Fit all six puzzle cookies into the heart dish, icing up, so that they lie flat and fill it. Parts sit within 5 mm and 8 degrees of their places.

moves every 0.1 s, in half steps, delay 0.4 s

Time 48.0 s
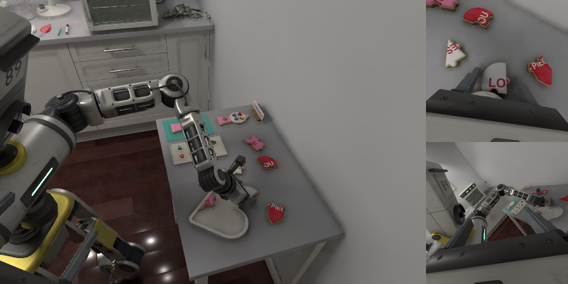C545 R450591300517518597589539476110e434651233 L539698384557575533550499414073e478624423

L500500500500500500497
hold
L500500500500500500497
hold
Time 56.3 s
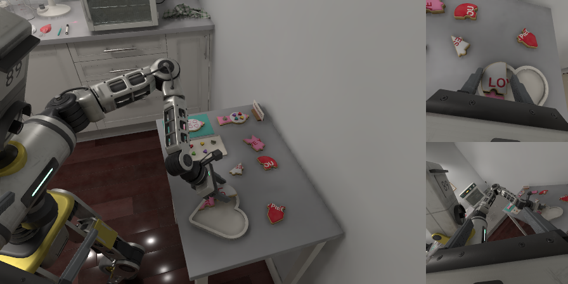C545 R450591300517518597589539476110e434651233 L520691379564576511517500401061e471619437

hold
L500502500498500501500
L500506500
L502508499
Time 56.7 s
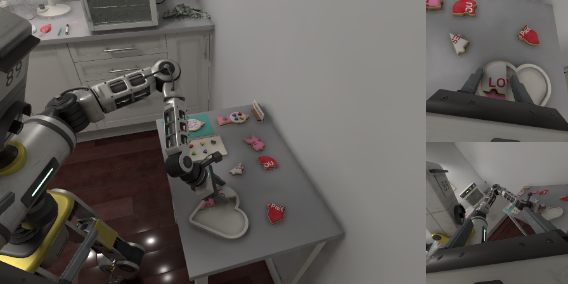C545 R450591300517518597589539476110e434651233 L519693379564576511516500401061e471620437

L502510499
L500508500
L500506500
L500504500
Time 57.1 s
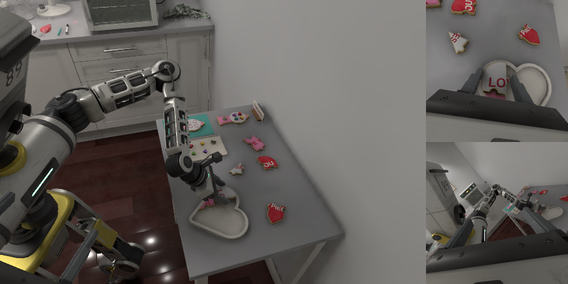C545 R450591300517518597589539476110e434651233 L519693379563577510516499401061e471620437

L500502500500500500507
hold
hold
hold
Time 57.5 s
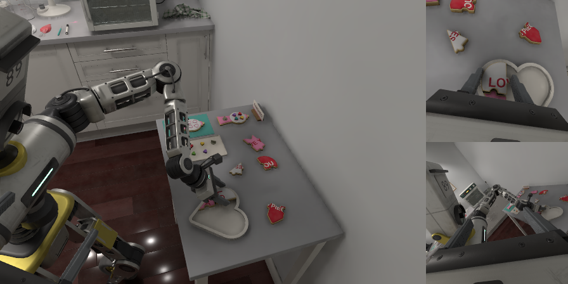C545 R450591300517518597589539476110e434651233 L520695379563577510516499401061e471621437

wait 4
L501488502500502500500
L502474506500508500500
L510464522500522500500
L516460539500538500503
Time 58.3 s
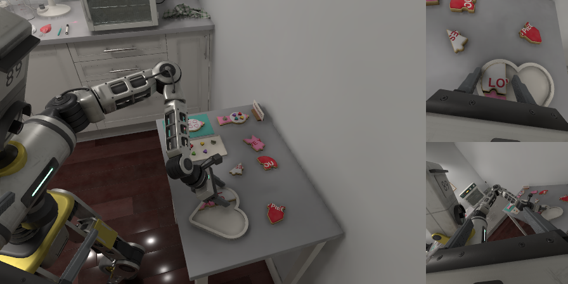C545 R450591300517518597589539476110e434651233 L520695379563577510516499401068e471622437

L520468550499552498500
L521482554499558498500
L520492552500554500500
L519496548500552500500
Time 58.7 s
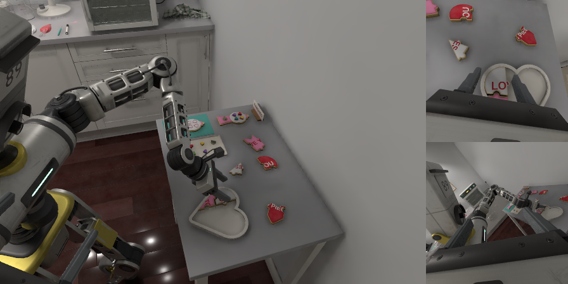C545 R450591300517518597589539477110e434651233 L521689382564577503505500400068e468619442

L520500544499548498500
L518502538499542498500
L515504535501538497500
L515506535501538497500e485520512
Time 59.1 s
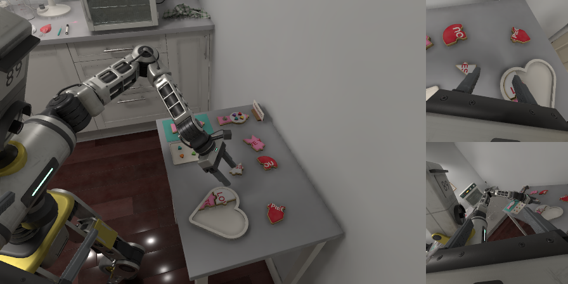C545 R450591300517518597589539477110e434651233 L525686393560576478466499406071e451619458

L515512535499538498500e494530506
L513518536500538500500e503528501
L511520526499532498500e511518494
L507522514499522498500e515514495
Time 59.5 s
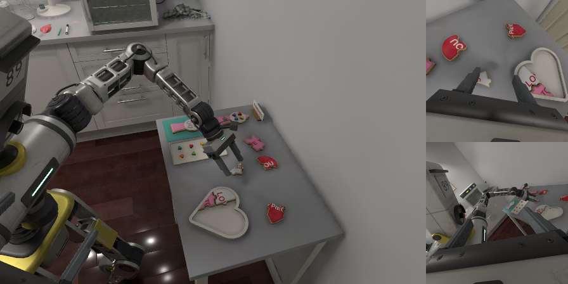C545 R450591300517518597589539476110e434651233 L529686402552576460440499420071e445620462

L503518508500512500500
L499510503
L500504500
hold
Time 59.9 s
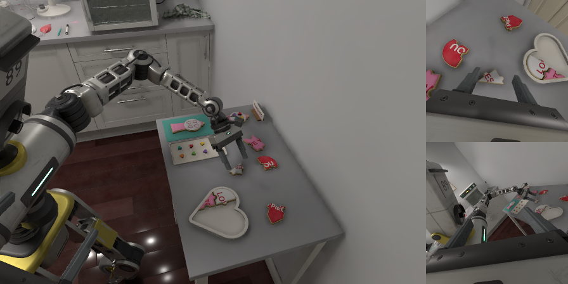C545 R450591300517518597589539476110e434651233 L531690408542575448422499437071e445625462

hold
hold
L504502492502500499497
L508508487
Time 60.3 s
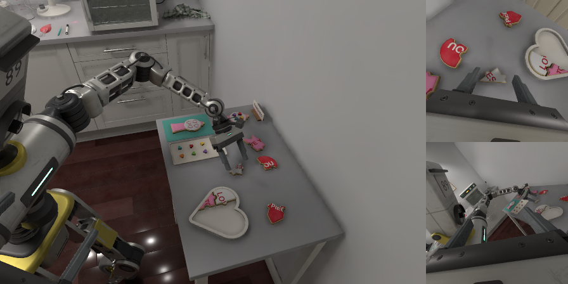C545 R450591300517518597589539476110e434651233 L531692409539575447420499440071e446626462

L511518488
L506528494500500500496
L503524497499500498500
L501518497
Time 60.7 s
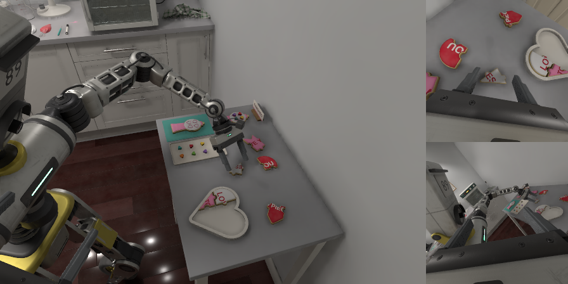C545 R450591300517518597589539476110e434651233 L532693408540575448420500440068e447626461

L500510500
hold
hold
L500500500500500500497
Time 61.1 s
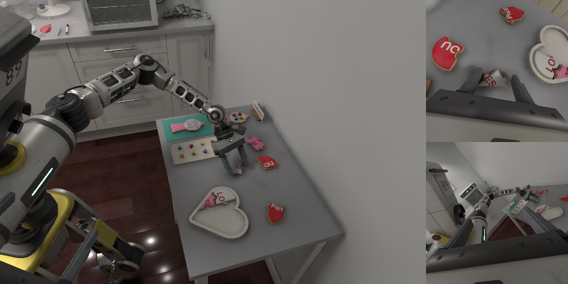C545 R450591300517518597589539476110e434651233 L533697407540575448420500440064e449628460

hold
L500500500500500500497
hold
L500500500500500500497
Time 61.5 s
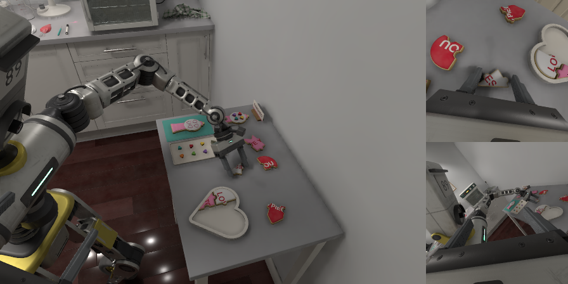C545 R450591300517518597589539476110e434651233 L533698407540575448420500440064e450628459

hold
L500500500500500500497
hold
L500500500500500500497
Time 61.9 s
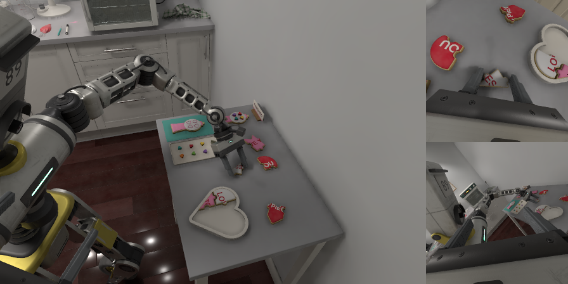C545 R450591300517518597589539476110e434651233 L533698407540575448420500440055e450628459

L500500500500500500497
L500500500500500500497
hold
L500500500500500500497
L500498500
L500488500500498500500
L499474496500494500500
L494462483501482502500
L490454472501470502500
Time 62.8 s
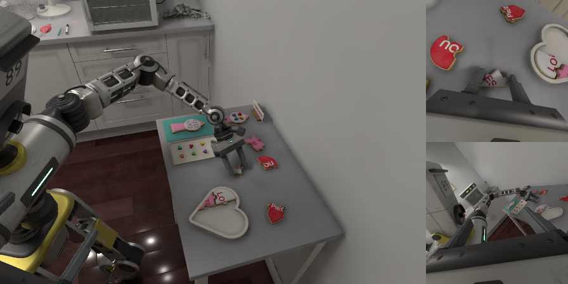C545 R450591300517518597589539476110e434651233 L533698407540575448420500440053e450628459

L488460466500464500500
L487474464500464500500
L487484464500464500500e507494495
L487486464500462500500e511508494
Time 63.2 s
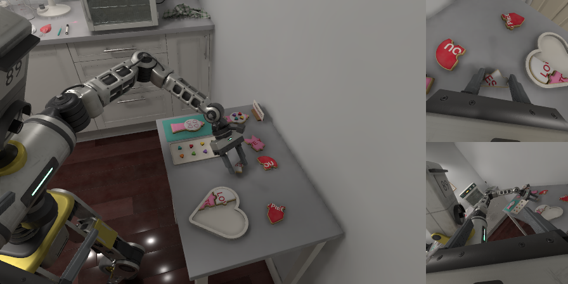C545 R450591300517518597589539476110e434651233 L532692404544576452426500433053e448626460

L486488460500454500500e521516488
L487488456500450500500e538508474
L485492450500444500500
L483492447499440498500
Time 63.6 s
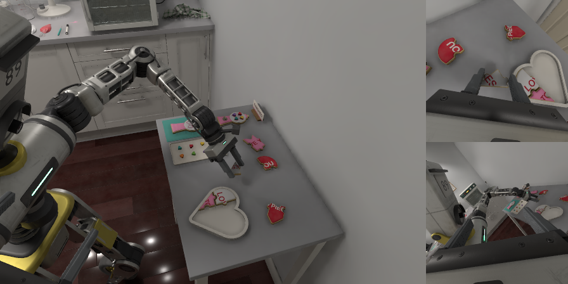C545 R450591300517518597589539476110e434651233 L530687397555576465446501416053e448621461

L483494445497438499500
L481498445497438499500
L481502445500438500500
L481504445501440502500e567506389
